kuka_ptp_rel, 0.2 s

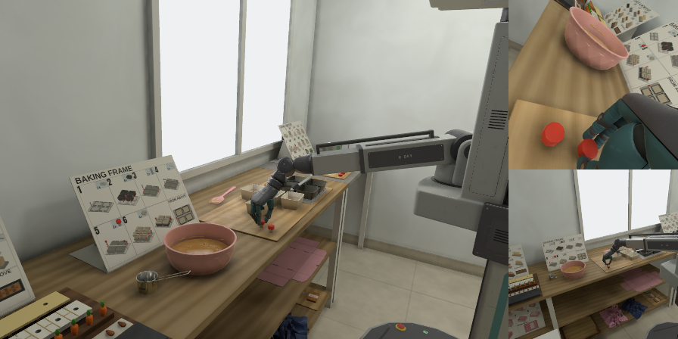R joints -33 78 154 31 -53 -55, 587 451 39, 0 1 -100, 27 96 1, 18, tips 15 31 122, 24 64 123, 6 63 123, -8 30 75, -17 31 66. Torso joints 686. Base. Camera -222 1418 570, 64 -72 -25, -74 -67 4

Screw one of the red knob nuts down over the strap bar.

PTP_REL {A1 0.00, A2 2.03, A3 -3.9, A4 -0.74, A5 -1.75, A6 1.27}
GRIP(3.2)
SET_index({index_x -0.2, index_y -1.2, index_z -0.9})
SET_ring({ring_x 0.0, ring_y -0.2, ring_z -1.1})
SET_little({little_x -0.2, little_y -0.6, little_z -2.5})
